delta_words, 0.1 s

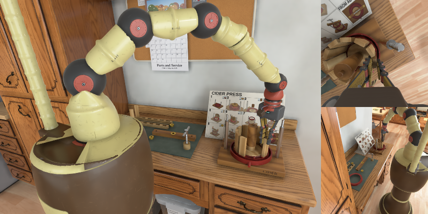R 450 548 792, -1 100 1, 59 1 -81, 11. Base. Camera 699, -4 39 92, 100 9 0

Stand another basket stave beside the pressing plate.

R right 0 tipaway 0 open 11 B500500500
